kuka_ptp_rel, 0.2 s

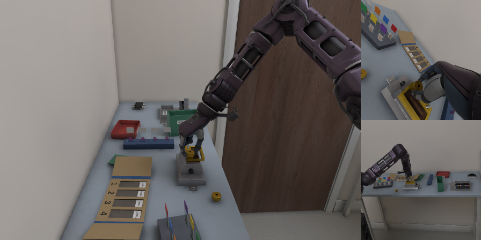R joints -24 130 -19 116 39 1 75, 428 -351 89, 0 -1 -100, 95 30 0, 11, tips 14 24 104, 14 56 105, 6 38 52, -8 36 47, -18 35 43. Torso joints 635. Base. Camera 510 280 476, -7 -91 -41, -100 7 3

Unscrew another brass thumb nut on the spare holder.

PTP_REL {A1 -7.28, A2 1.69, A3 2.26, A4 -11.78, A5 -13.62, A6 23.35, A7 -5.83}
GRIP(0.0)
SET_torso({t1 0.9})
